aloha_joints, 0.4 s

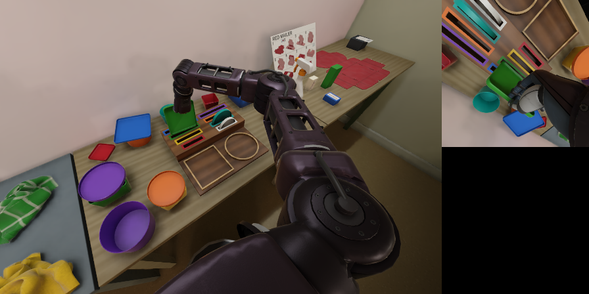R joints 80 43 -83 77 75 -65 -142, 650 -224 201, 87 5 -49, -50 13 -86, 0, tips 12 34 104, 19 44 105, 4 46 105, -8 36 47, -18 35 43. Torso joints 695. Base. Head -36 53. Camera 111 -46 627, 48 -35 -80, -59 -81 0
[1.395, 0.750, -1.448, 1.343, 1.310, -1.139, -2.476, 0.00, 0.012, 0.034, 0.104, 0.019, 0.044, 0.105, 0.004, 0.046, 0.105, -0.008, 0.036, 0.047, -0.018, 0.035, 0.043, 0.695, 0.000, 0.000, 0.000, -0.627, 0.928]

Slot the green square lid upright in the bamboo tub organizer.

[1.359, 0.791, -1.451, 1.411, 1.250, -1.073, -2.429, 0.01, 0.015, 0.047, 0.099, 0.018, 0.037, 0.102, 0.005, 0.040, 0.103, -0.009, 0.036, 0.047, -0.018, 0.035, 0.043, 0.695, 0.000, 0.000, 0.000, -0.627, 0.928]
